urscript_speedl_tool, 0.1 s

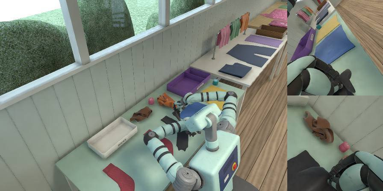R 219 1158 1343, -4 100 4, -72 -5 69, 0, tips 15 40 102, 18 50 105, 4 46 104. L 297 1158 1084, 0 100 0, -40 1 -92, 0, tips 15 -39 102, 19 -49 106, 5 -45 104. Base. Camera 1267, -3 59 80, 100 5 0

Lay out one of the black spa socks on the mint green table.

speedl(in_tool([0.064, 0.028, 0.098, 0.00, 0.00, 0.00]), a=5) # right
rq_move(255) # right
set_thumb([0.000, 0.000, 0.000]) # right
set_index([0.000, 0.000, 0.000]) # right
set_middle([0.000, 0.000, 0.000]) # right
speedl(in_tool([-0.049, 0.054, 0.092, 0.00, 0.00, 0.00]), a=5) # left
rq_move(255) # left
set_thumb([0.000, 0.000, 0.000]) # left
set_index([0.000, 0.000, 0.000]) # left
set_middle([0.000, 0.000, 0.000]) # left
set_base([0.000, 0.000, 0.00])
